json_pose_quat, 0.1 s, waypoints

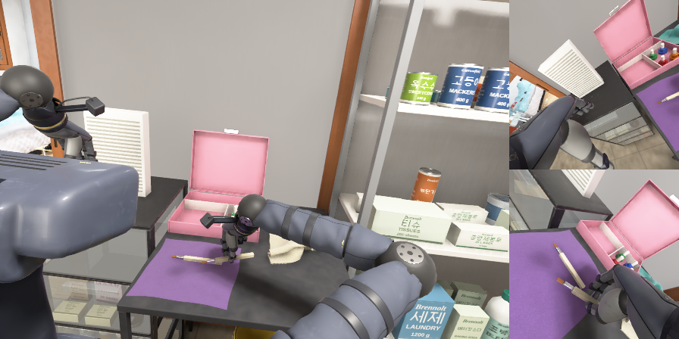R 509 -211 54, 0 -1 -100, 96 27 0, 7, tips 15 34 124, 24 56 125, 7 57 125, -10 42 56, -22 41 51. L 483 147 287, 0 0 -100, -100 0 0, 96, tips 15 12 123, 21 -106 124, 4 -106 125, -13 -107 122, -28 -104 102. Base. Camera -154 -187 545, 94 -10 -33, -7 -99 9
{"right": {"position": [0.509, -0.211, 0.054], "rotation": [0.002, 0.603, 0.798, -0.002], "gripper": 0.007, "thumb": [0.015, 0.034, 0.124], "index": [0.024, 0.056, 0.125], "middle": [0.007, 0.057, 0.125], "ring": [-0.010, 0.042, 0.056], "little": [-0.022, 0.041, 0.051]}, "left": {"position": [0.483, 0.147, 0.287], "rotation": [0.000, 0.707, -0.707, 0.000], "gripper": 0.096, "thumb": [0.015, 0.012, 0.123], "index": [0.021, -0.106, 0.124], "middle": [0.004, -0.106, 0.125], "ring": [-0.013, -0.107, 0.122], "little": [-0.028, -0.104, 0.102]}, "base": [0.000, 0.000, 0.000]}

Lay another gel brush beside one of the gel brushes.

{"right": {"position": [0.514, -0.141, 0.054], "rotation": [0.001, 0.714, 0.700, 0.000], "gripper": 0.000, "thumb": [0.017, 0.049, 0.120], "index": [0.023, 0.049, 0.123], "middle": [0.006, 0.050, 0.122], "little": [-0.021, 0.041, 0.051]}, "left": {"position": [0.482, 0.147, 0.287]}}
